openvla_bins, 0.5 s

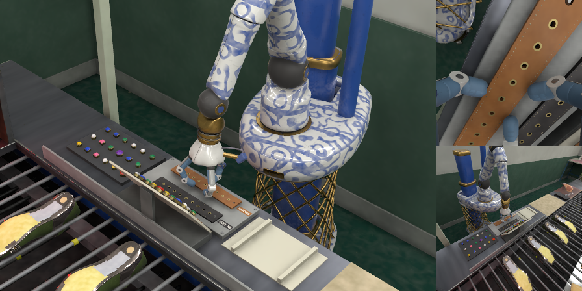R -40 112 1688, -11 85 51, -67 32 -67, 45, tips 0 -34 134, 25 16 132, -24 16 132. Base. Camera 1068, 2 -82 -57

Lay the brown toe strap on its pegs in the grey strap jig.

128 126 127 128 128 128 84 128 124 130 131 132 130 127 131 128 128 128 128
